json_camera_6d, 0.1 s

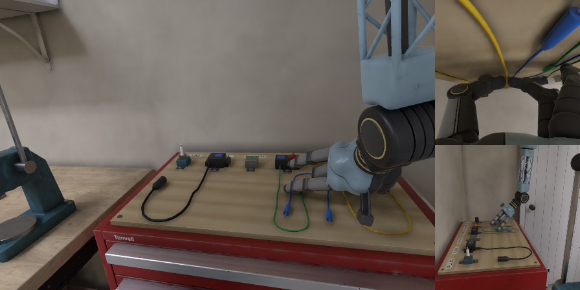R 277 90 579, 14 39 91, -96 -16 22, 3, tips 0 -15 158, 30 110 168, 0 11 161, -30 108 169. Camera 315, -9 -94 -33
{"arm": {"position": [0.277, 0.090, 0.579], "rotation": [-0.231, 0.907, -0.352, -0.962, -0.160, 0.220], "gripper": 0.003, "thumb": [0.000, -0.015, 0.158], "index": [0.030, 0.110, 0.168], "middle": [0.000, 0.011, 0.161], "ring": [-0.030, 0.108, 0.169]}}

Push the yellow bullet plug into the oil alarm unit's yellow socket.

{"arm": {"position": [0.276, 0.079, 0.575], "rotation": [-0.231, 0.906, -0.353, -0.962, -0.159, 0.221], "gripper": 0.000, "thumb": [0.000, -0.002, 0.150], "index": [0.030, 0.102, 0.173], "middle": [0.000, -0.011, 0.147], "ring": [-0.030, 0.100, 0.174]}}
